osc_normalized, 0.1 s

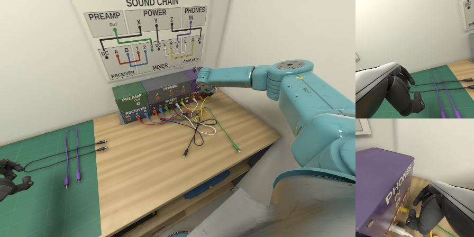R 610 -524 53, 50 5 -87, -20 -96 -17, 7, tips 17 31 107, 18 59 110, 7 46 63. L 525 242 119, 38 -28 -88, -90 -32 -29, 12, tips 17 -28 107, 17 -66 108, 6 -44 74. Base. Head -33 45. Camera 150 -44 509, 59 -39 -71, -55 -84 0

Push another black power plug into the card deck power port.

[-0.028, 0.001, 0.061, 0.000, 0.000, 0.000, 0.70, 0.000, 0.008, -0.003, 0.000, 0.000, 0.000, 0.000, 0.002, 0.009, 0.000, 0.000, 0.000, 0.000, 0.000, 0.000, 0.76, 0.000, 0.000, 0.000, 0.000, 0.000, 0.000, 0.000, 0.000, 0.000, 0.000, 0.000, 0.000, 0.000, 0.000]
